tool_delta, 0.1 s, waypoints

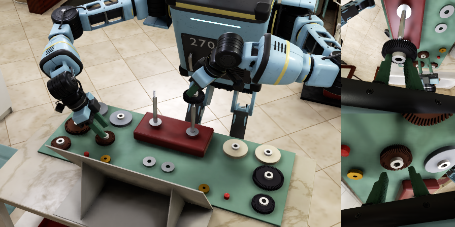R -225 901 981, 49 87 0, 2 -1 100, 40. L 71 725 962, -39 86 32, -64 0 -76, 24. Camera 1819, 0 65 76, 100 0 0

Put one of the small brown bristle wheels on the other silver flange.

R503500508501500500500 L517499528500499501476
